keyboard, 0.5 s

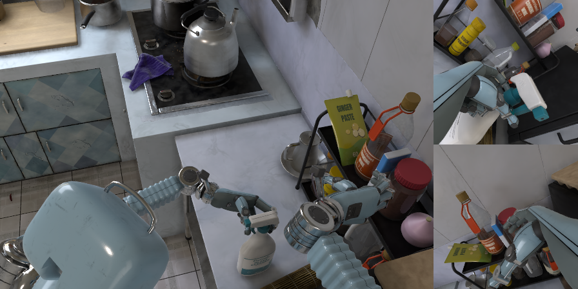R 308 730 569, -14 43 89, 98 16 7, 108, tips 16 23 126, 25 155 127, 7 155 127, -11 156 122, -28 156 103. L 138 1007 605, 26 7 -96, -94 -22 -26, 51, tips 15 -50 129, 26 -116 127, 6 -119 127, -10 -62 61, -21 -62 53. Camera 1236, 1 74 67, 100 -2 0

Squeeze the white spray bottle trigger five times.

L> a1 j1 thumb -1 17 0 index 1 -14 1 middle 0 -11 1 ring 1 0 1 little -1 0 1
